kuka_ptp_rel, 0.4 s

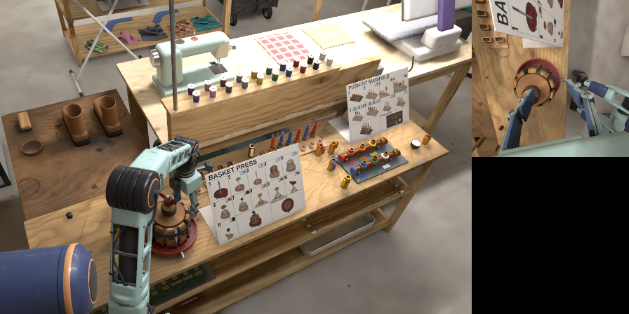R joints 21 22 -11 103 6 55 32, 438 -238 259, 0 0 -100, -92 -40 -1, 76. Torso joints 376. Base. Camera -363 -43 1378, 63 -28 -72, -33 -94 8

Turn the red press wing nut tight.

PTP_REL {A1 -4.71, A2 -4.30, A3 1.18, A4 6.34, A5 -1.09, A6 -2.32, A7 4.40}
GRIP(76.0)
